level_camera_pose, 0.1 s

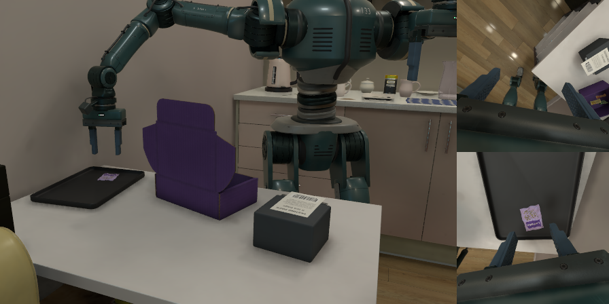R -351 289 1089, -1 100 -2, -100 -1 5, 58. L 426 46 790, 0 100 0, -99 0 -14, 110. Base. Camera 377, 0 26 97, 100 -1 0
R412572522499600498400499505058 L606511447500600500401500486110 B500500500

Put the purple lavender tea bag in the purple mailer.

R412573522
